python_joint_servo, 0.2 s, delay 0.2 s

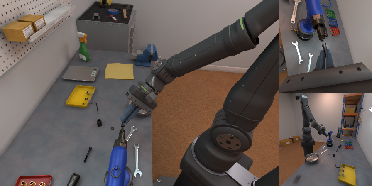R joints -14 7 129 67 48 0, 306 232 230, 7 73 -68, 55 54 64, 6. Camera 17 471 697, 52 -54 -66, -68 -73 7
arm.servo_j([-0.250, 0.125, 2.251, 1.171, 0.845, 0.007])
arm.gripper.move(0.006)

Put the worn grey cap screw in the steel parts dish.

arm.servo_j([-0.217, 0.140, 2.234, 1.153, 0.866, -0.003])
arm.gripper.move(0.000)
